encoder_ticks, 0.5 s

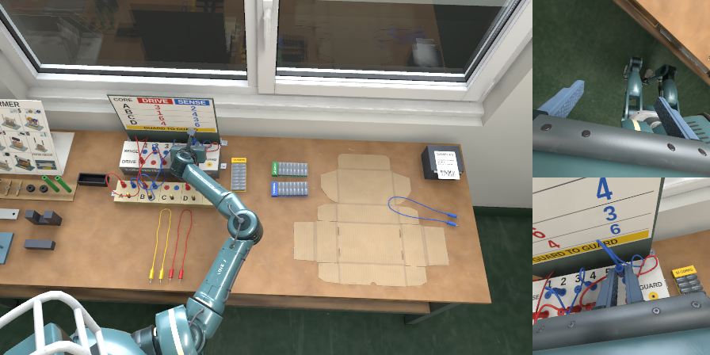R joints 96 49 -106 77 -128 53 -113, 683 -394 916, 69 -28 -67, -37 -93 0, 13. L joints 18 127 25 130 -34 96 -135, 226 271 1116, 0 0 -100, 0 -100 0, 110. Torso joints 314. Base. Camera -117 -360 2196, 42 -16 -89, -34 -94 1
3138,2608,845,2923,592,2649,765,13,2253,3488,2331,3522,1655,3139,513,110,314,0,0,2048

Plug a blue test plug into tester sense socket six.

3089,2590,839,2885,562,2604,791,0,2253,3488,2331,3522,1655,3139,513,110,314,0,0,2048
